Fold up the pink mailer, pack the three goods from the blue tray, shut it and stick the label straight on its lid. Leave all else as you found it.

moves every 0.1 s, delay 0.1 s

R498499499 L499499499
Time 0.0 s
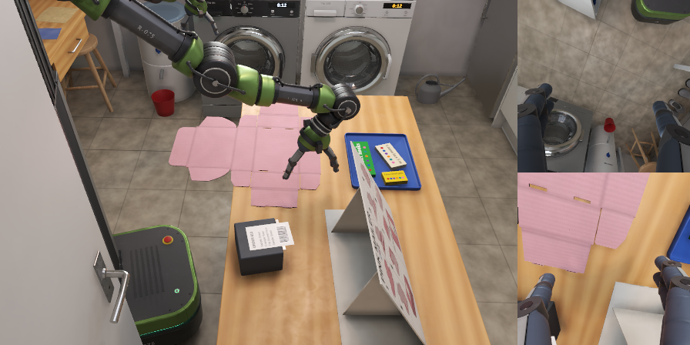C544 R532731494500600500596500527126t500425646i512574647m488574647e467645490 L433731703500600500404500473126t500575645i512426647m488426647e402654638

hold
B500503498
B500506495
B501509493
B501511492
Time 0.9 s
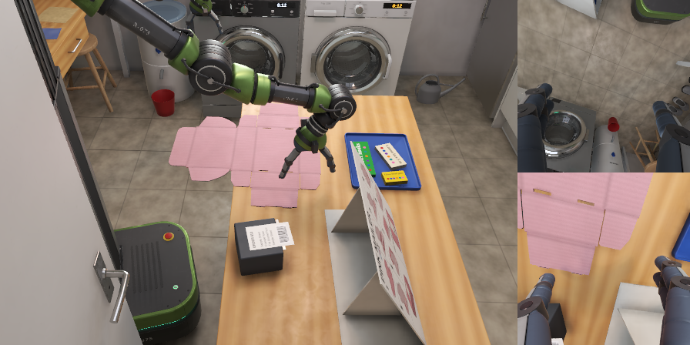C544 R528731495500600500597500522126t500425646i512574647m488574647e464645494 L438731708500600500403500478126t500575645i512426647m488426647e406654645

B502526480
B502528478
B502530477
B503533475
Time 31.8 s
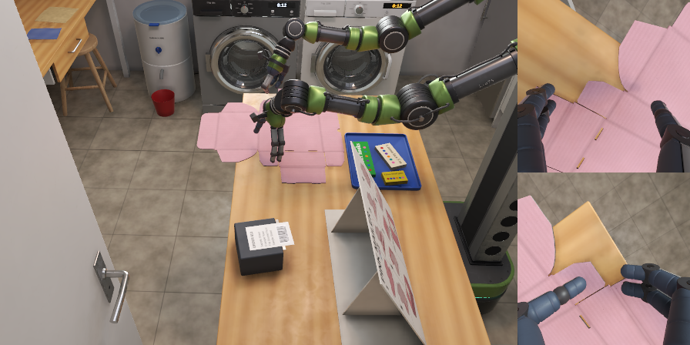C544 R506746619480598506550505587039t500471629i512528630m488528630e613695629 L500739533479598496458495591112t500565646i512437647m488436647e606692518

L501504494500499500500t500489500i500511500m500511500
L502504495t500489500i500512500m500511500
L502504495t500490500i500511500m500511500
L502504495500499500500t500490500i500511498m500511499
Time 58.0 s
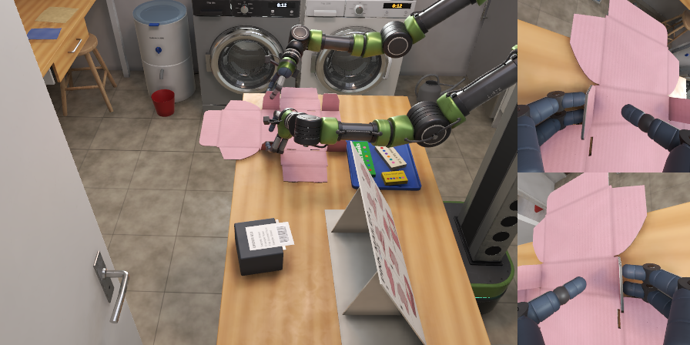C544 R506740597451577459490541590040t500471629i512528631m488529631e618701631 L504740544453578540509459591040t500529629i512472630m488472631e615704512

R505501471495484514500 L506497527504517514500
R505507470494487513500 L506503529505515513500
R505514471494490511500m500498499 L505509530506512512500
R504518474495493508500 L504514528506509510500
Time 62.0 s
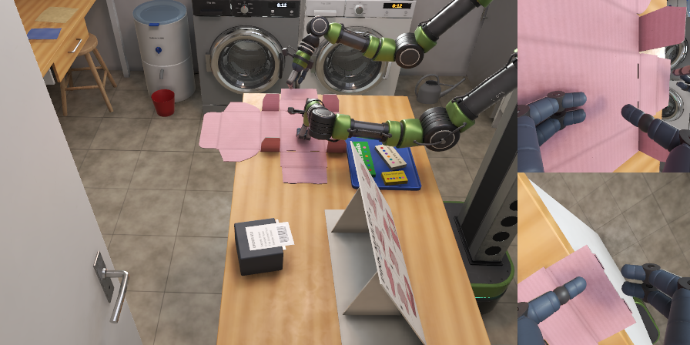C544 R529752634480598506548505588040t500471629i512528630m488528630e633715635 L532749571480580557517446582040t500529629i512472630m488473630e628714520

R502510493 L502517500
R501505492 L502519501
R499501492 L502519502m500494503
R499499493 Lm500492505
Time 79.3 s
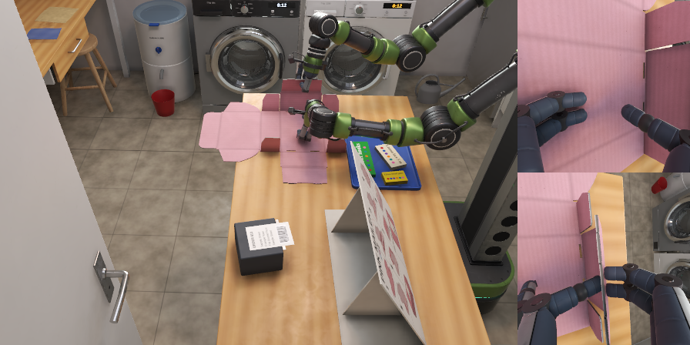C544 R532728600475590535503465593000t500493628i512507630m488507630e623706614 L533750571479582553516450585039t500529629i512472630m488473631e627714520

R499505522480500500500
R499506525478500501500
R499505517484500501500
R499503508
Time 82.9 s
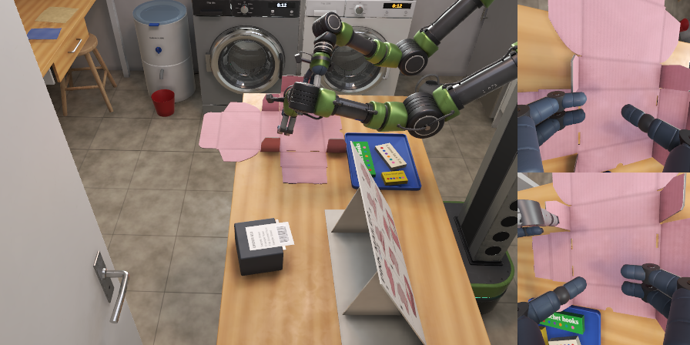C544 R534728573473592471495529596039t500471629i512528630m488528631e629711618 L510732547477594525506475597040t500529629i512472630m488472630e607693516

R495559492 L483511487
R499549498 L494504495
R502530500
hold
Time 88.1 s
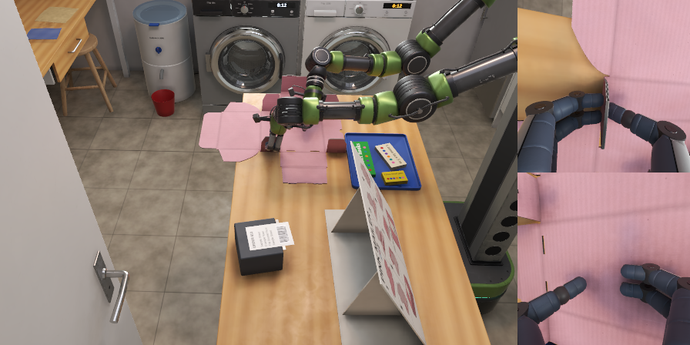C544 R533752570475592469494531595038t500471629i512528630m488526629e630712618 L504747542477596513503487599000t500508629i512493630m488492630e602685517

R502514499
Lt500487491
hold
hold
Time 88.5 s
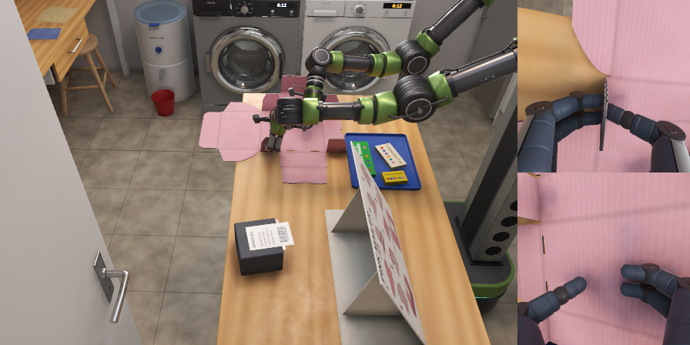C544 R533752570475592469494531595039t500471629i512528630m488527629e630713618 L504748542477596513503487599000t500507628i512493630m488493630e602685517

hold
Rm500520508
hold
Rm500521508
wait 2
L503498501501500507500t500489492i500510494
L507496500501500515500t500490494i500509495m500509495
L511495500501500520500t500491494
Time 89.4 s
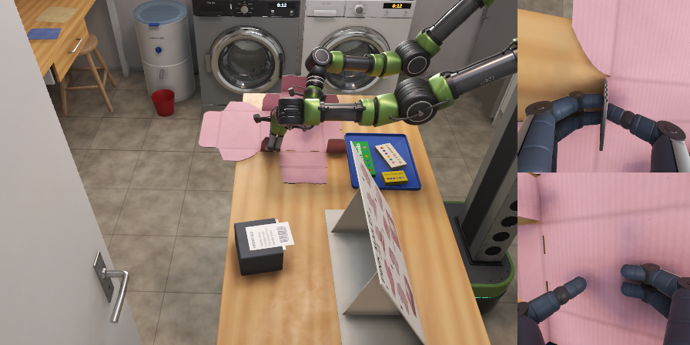C544 R533752570475592469494531595039t500471629i512528630m488527629e631713618 L505747542467594513504487599000t500507628i512493630m488493630e606693517

L514494501500501522500
L517496501498501520500t500491495i500508496m500508496
L521498502496501518500
L523501502495501512500t500492494
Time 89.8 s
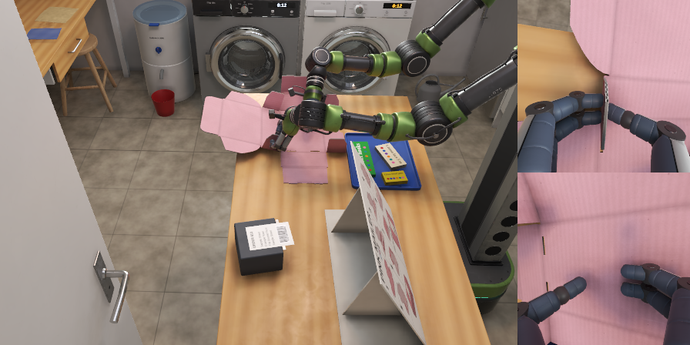C544 R533752570475592469495531595039t500471629i512528630m488527629e631713618 L508745542448585512507490599000t500508629i512492630m488493631e622710517

L524505502495501507500m500508495
L524509501496501502500
L523513501497501500500
L521517500497501499500t500492495
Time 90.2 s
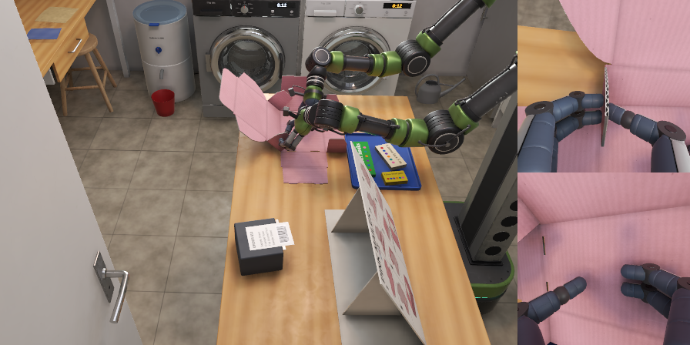C544 R533752570475592469494531595039t500471629i512528630m488527629e630712618 L516746542442581508509496600000t500508628i512492630m488493631e631717518

L518520501497501499500
L514519501497501499500
L510518501
L506514500498501498500
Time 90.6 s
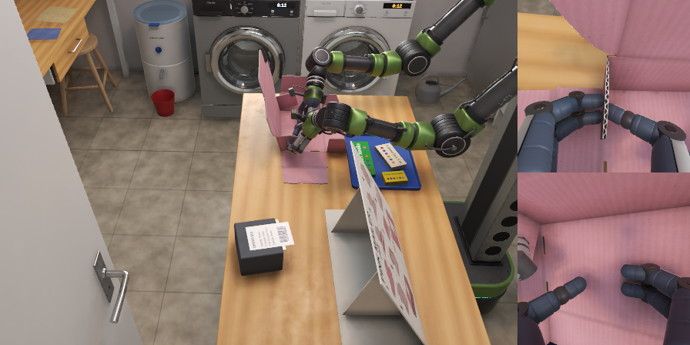C544 R533752570475592469494531595039t500471629i512528630m488527629e630712618 L520749542442581506509499600000t500507628i512492630m488493631e636720518

hold
hold
hold
hold
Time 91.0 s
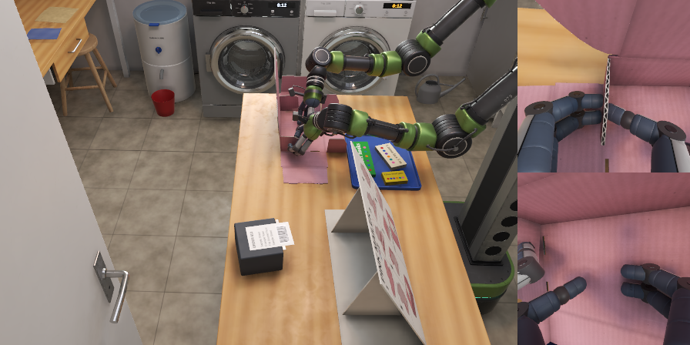C544 R533752570475592469494531595039t500471629i512528630m488527629e630712618 L521750542442581506510500600000t500507628i512492629m488493631e636720518

R501495500t500505500i500495500m500501504
R502475500m500498502 Li500507497m500508493
R502457501497500502500t500502499i500499500m500499500 L501506501
R505445504498501504500t500506497i500496498m500492496
R514452511500503508500t500510495i500492497m500490496 Lt500494498m500509494
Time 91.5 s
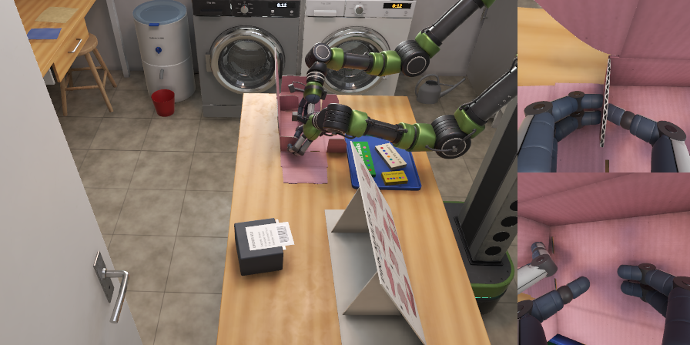C544 R533744570474591467494532594033t500475629i512524630m488526631e631713618 L521750542442582506510500600000t500507627i512492629m488492630e636720518

R522463517501505512500t500501500i500499500m500499500
R529478522502507516500t500496503m500501502
R532489526502507518500m500503502
R534497527502508520500t500497502i500502501
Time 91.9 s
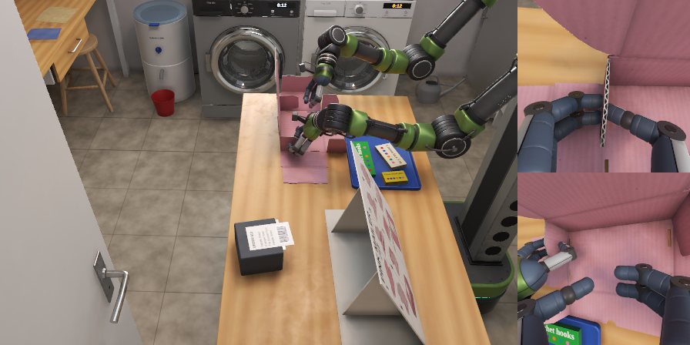C544 R540731576459586471495530595027t500477628i512522630m488522630e644722621 L521750542442582506510500599000t500507627i512492629m488492630e636720518

R534499528502508520500
R534500527502508520500
R533499527502508520500
R533500527503508521500
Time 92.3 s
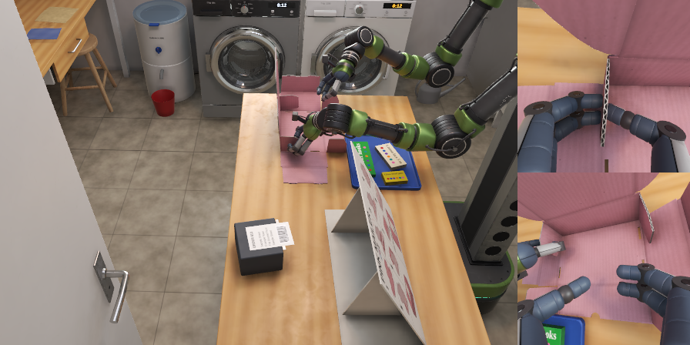C544 R551731585437574477497527596030t500476630i512523630m488523631e667730625 L521750542442582506510500599000t500507627i512492629m488492630e636720518

R533500528503508521500
R532503527503509520500
R528509526502508519500
R514523520502506515500
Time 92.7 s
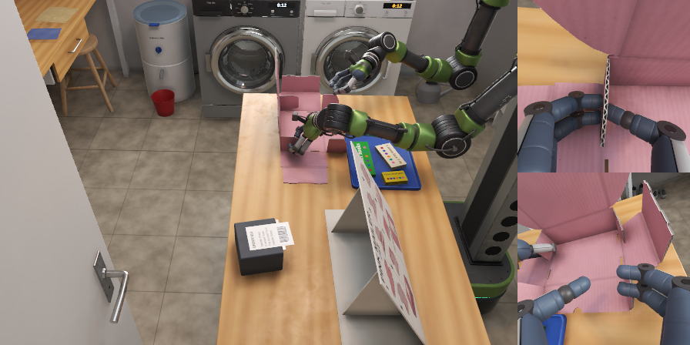C544 R562730595419557487501523597030t500476630i512523630m488523631e690733627 L521750542442582506510500599000t500507628i512492629m488492630e636720518

R499535514501504510500
R487539507
R484534503
R489521501
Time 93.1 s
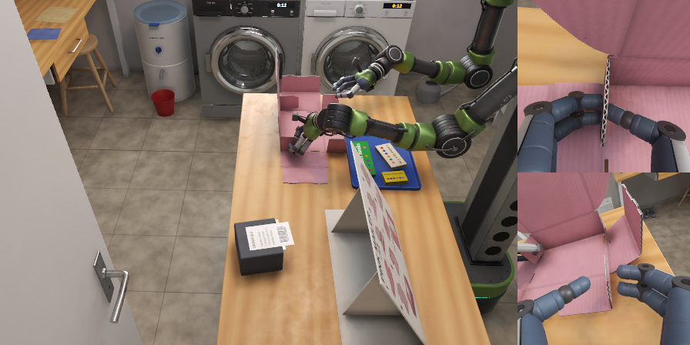C544 R561741600413548491502523597030t500476630i512523630m488523631e695733627 L521750542442582506510500600000t500507628i512492629m488492630e636720518

R495510500
Lt500494498m500510493
hold
hold
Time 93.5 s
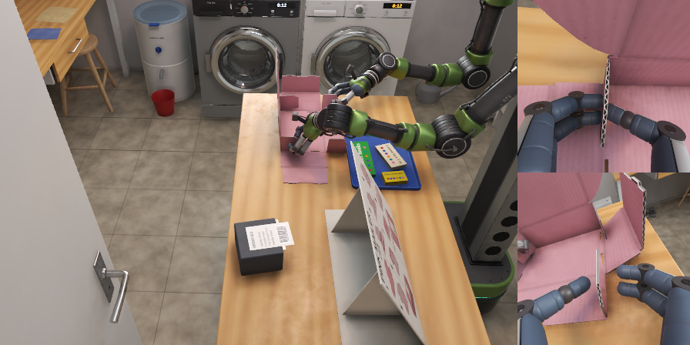C544 R559745600413548491503522597030t500476630i512523630m488523631e694733627 L521750542442582506510500600000t500507628i512492629m488492630e636720518

hold
hold
hold
R500500499
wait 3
Rt500504500i500496500m500496500
Rt500505500i500495500m500495500
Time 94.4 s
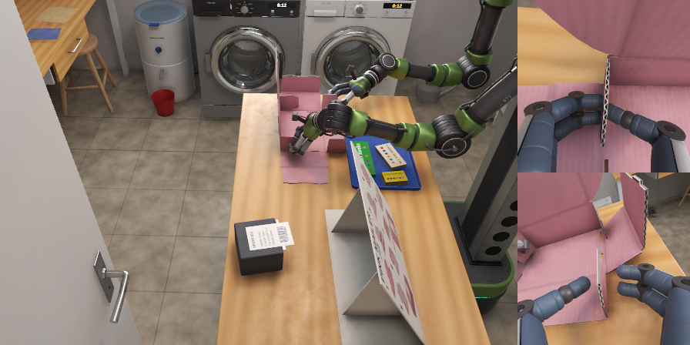C544 R559745600413548491503522597029t500476630i512522630m488522631e694733627 L521750542442582506510500600000t500507628i512492629m488492630e636720518

Rt500505500m500495500
Rt500505500i500495500m500495500
Rt500505500i500495500m500495500
Rt500505500i500495500m500495500
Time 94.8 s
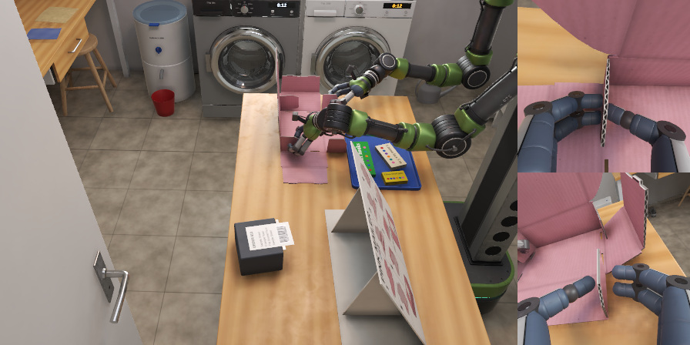C544 R559745600413548491503522597016t500483630i512516630m488516631e694733627 L521750542442582506510500600000t500507628i512492629m488492630e636720518

Rt500505500i500495500m500495500
Rt500505500i500495500m500495500
Rt500505500i500495500m500495500
Rt500505500i500495500m500495500
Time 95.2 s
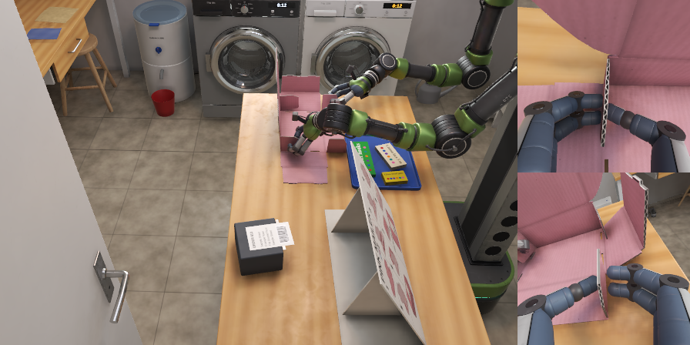C544 R559745600413548491503522597004t500489630i512511630m488510631e694733627 L521750542442582506510500600000t500507628i512492629m488492630e636720518

Rt500505500i500495500m500495500
Rt500501500i500495500m500498500
Rt500503498i500498499m500498499
Rt500509493i500495496m500494495
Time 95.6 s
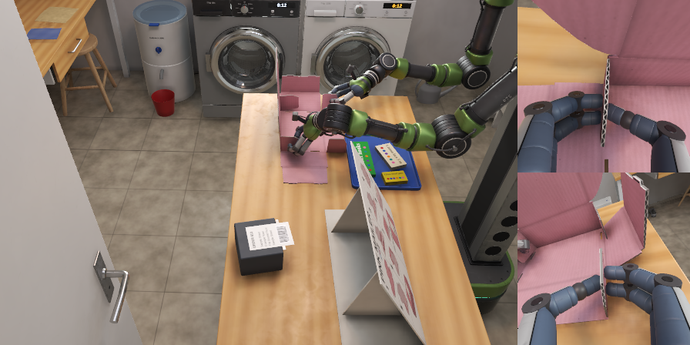C544 R559745600413548491503522597000t500491630i512507631m488508631e694733627 L521750542442582506510500600000t500507628i512492629m488492630e636720518

Rt500514489i500491493m500490493
Rt500514489i500490493m500489493 Lt500495498i500507498m500511492
hold
hold
hold
Rt500513491
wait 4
R498498499503499493500
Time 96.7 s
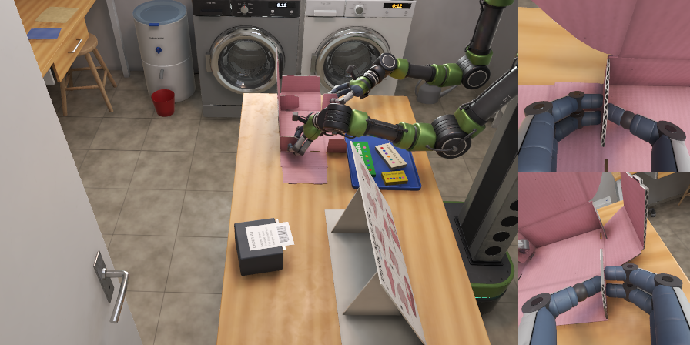C544 R559745600413548492503522597000t500493628i512507630m488507630e694733627 L521750542442581506510500600000t500507628i512492629m488493630e636720518

R494496498506499486500
R492493497508499481500t500512492m500490495
R491493497508499480500
R491493497507499479500i500491495
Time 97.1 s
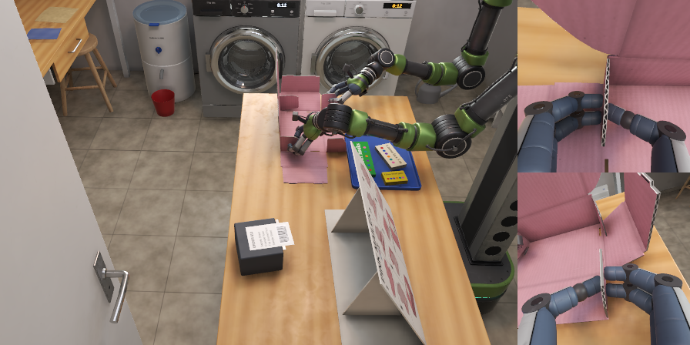C544 R557744599421561494505515599000t500493628i512507629m488507630e684733627 L521750542442581506510500600000t500507628i512492630m488493630e636720518

R490494498505498478500
R489495498504498477500
R489496498503498477500t500511493m500489493
R488496498503498477500
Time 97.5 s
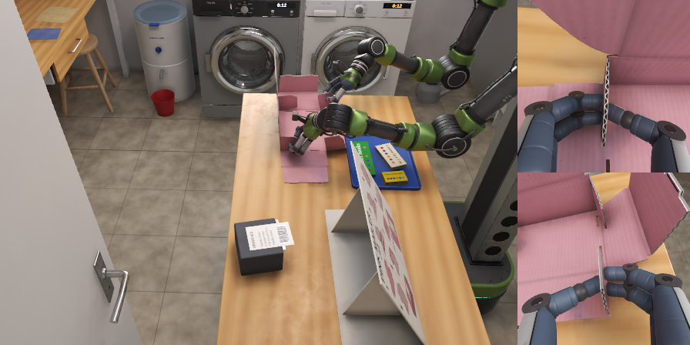C544 R554743599439579497506508600000t500493628i512507629m488508631e667730625 L521750542442581506510500600000t500507628i512492630m488493630e636720518

R488497497503498477500
R488497497503498477500
R488499497502498477500
R488499497502498477500
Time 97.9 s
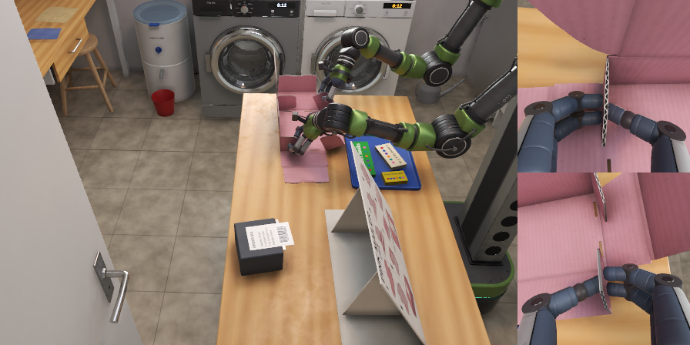C544 R551743598462593500505502600000t500493628i512507629m488509631e650725623 L521750542442581506510500600000t500507628i512492630m488493630e636720518

R488501498501498477500i500492496m500488491
R488502498501498477500
R487504498500498478500
R487507498500498481500
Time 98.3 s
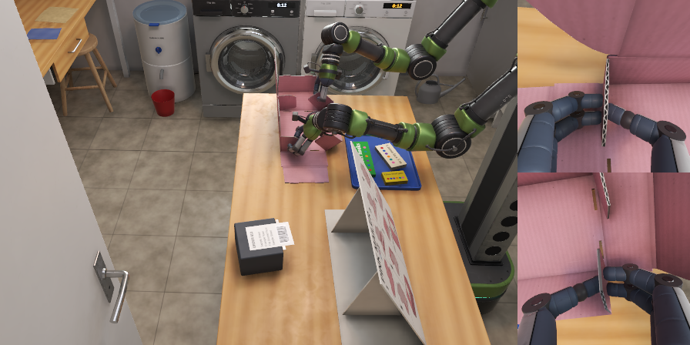C544 R547743598488599501503499600000t500493628i512507629m488509631e634715622 L521751542442581506510500600000t500507628i512492630m488493630e636720518

R486510498499498486500
R485515498499498492500
R485519498499498496500
R488520498499498499500
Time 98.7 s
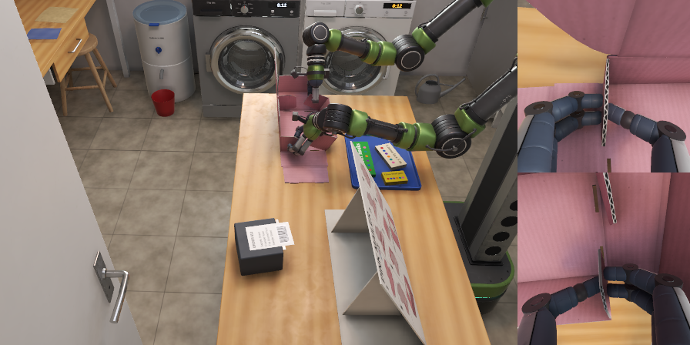C544 R542746598504600501499499600000t500493627i512508630m488509629e624707622 L521751542442581506510500600000t500508628i512492630m488493630e636720518

R492518498499498500500
R497514499t500509495i500491495m500487495
R500511499
hold
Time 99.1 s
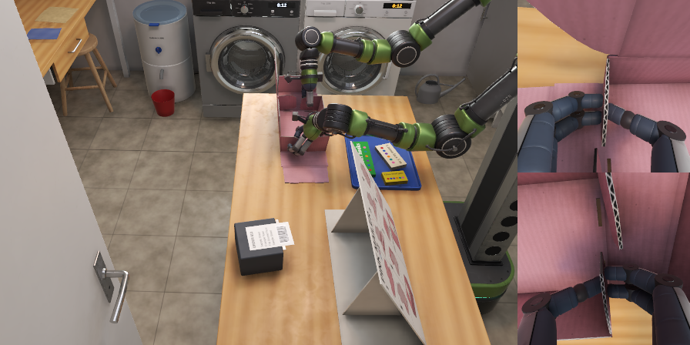C544 R539748598504600501497499600000t500494627i512508630m488509628e622705622 L521751542442581506510500600000t500508628i512492630m488493630e636720518

hold
hold
Rt500510495i500489493m500486494 L501505500501500505500t500491496i500510495m500513489
L501505500501500510500t500490495i500511494m500514488
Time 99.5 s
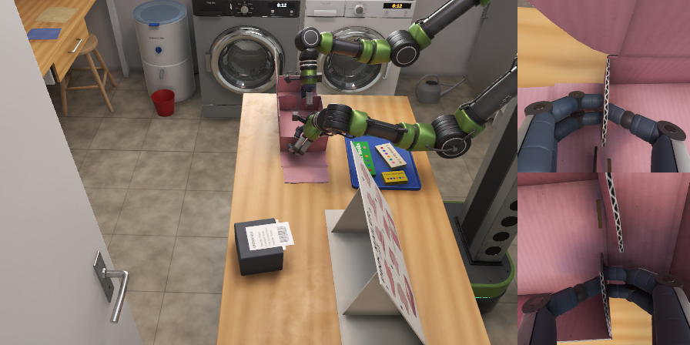C544 R539749598504600501497499600000t500494627i512508630m488509629e622705622 L521751542441581506510500600000t500507628i512492630m488493630e637721518

Ri500488493 L502504500502500514500
L501504500501500515500m500514489
L501505500502500516500
L501506500502500516500
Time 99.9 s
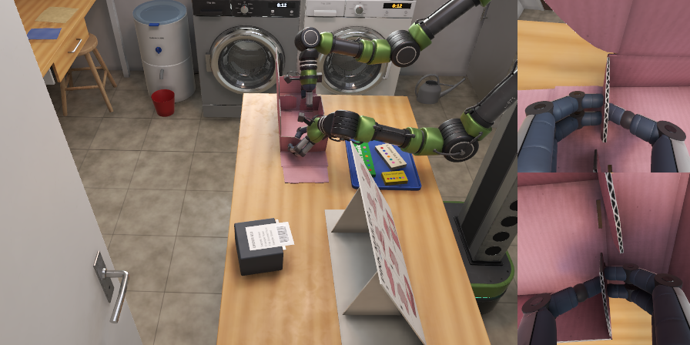C544 R539749598504600501497499600000t500494627i512508630m488509629e622705622 L521750542428569507510500600000t500507628i512493630m488493629e645724518

L501507501502500516500
L501509501502500516500
L501510500502500517500
Ri500488491 L500510500501500516500
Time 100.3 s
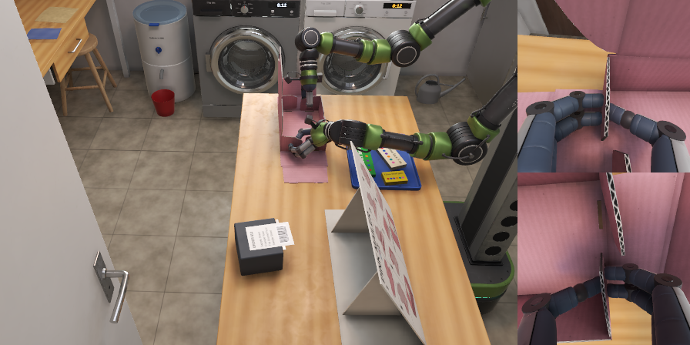C544 R539749598504600501497499600000t500493627i512508630m488509629e622705622 L521751542416554509510499599000t500508628i512493631m488493628e652727517

L500509499501500511500i500511493m500513492
L500511500t500486490m500510496
L500512500500500506500
hold
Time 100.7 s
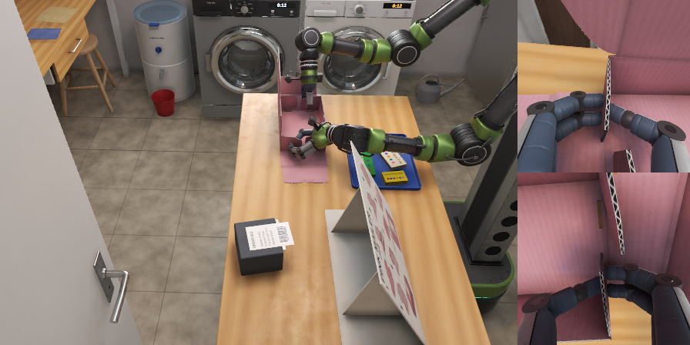C544 R539749598504600501498499600000t500493627i512508630m488509629e622705622 L520750542414550509510499600000t500508628i512493631m488493628e653728517

hold
hold
L501511501
R499500500500500500500
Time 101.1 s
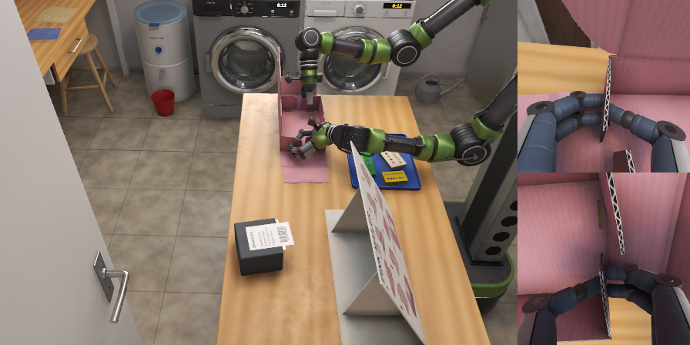C544 R539749598504600501498499600000t500493627i512507630m488509629e622705622 L520750542414550509510499600000t500507628i512493631m488493628e652728517

hold
Rt500510495i500487490m500487494
R500501499
R500500500500500500500
hold
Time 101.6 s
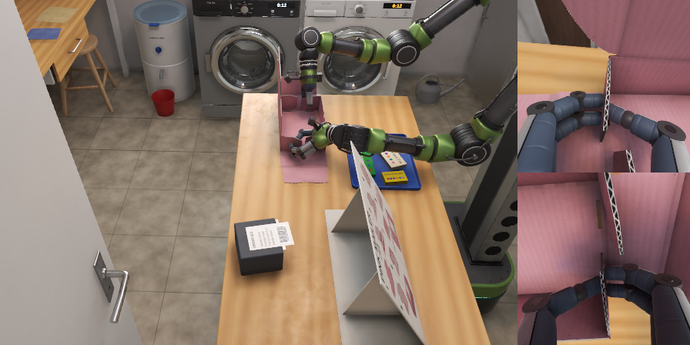C544 R539748598504600501497499600000t500493628i512507630m488508630e621705622 L520750542414550509510499600000t500507628i512493631m488493628e653728517

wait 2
Rt500509496i500488492m500489494
Rt500504498i500494496m500495497
Rt500499500i500501500m500500501
Rt500498500i500502500m500502500
Rt500497500i500503500m500503500
Rt500496500i500504500m500504500
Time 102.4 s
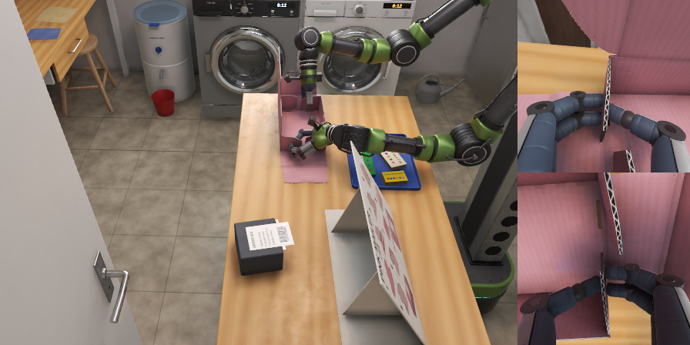C544 R539748598505600501497499600002t500491628i512510631m488510630e621705622 L520750542414550509510499600000t500507628i512493631m488492628e653728517

Rt500490500i500509500m500510500
Rt500483501i500516500m500517500
Rt500482501i500516500m500517500
Ri500513500
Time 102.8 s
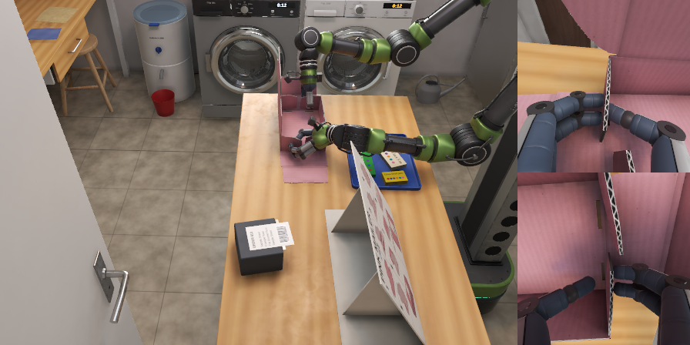C544 R539748598504600501497499600031t500475629i512523631m488524630e621705622 L520750542414550509510499600000t500507628i512493631m488492628e653728517

hold
hold
hold
R500497499499500501500
